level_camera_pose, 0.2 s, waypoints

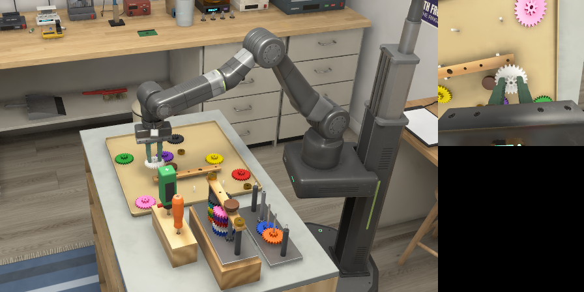R -176 999 1456, 0 100 0, -97 0 -25, 21. Base. Camera 1084, 2 55 84, 100 -3 0
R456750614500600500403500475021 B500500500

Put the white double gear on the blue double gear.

R466745608500600501403500476000
